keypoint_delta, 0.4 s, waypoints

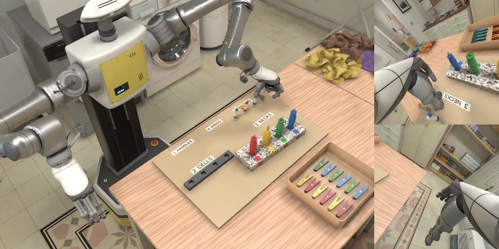R -322 827 491, 0 100 0, 57 0 -82, 104, tips 9 -10 133, 25 112 135, 7 113 135, -11 113 131. L 268 938 1000, 6 100 -2, -100 6 0, 18, tips 16 -27 122, 17 -75 123, 7 -47 80, -11 -44 71. Base. Camera 1076, -4 73 68, 100 6 0

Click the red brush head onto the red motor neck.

R500500500500500500500500500 L437536558497500488494500533t500500500i500500500m500500499r500500500 B500500500
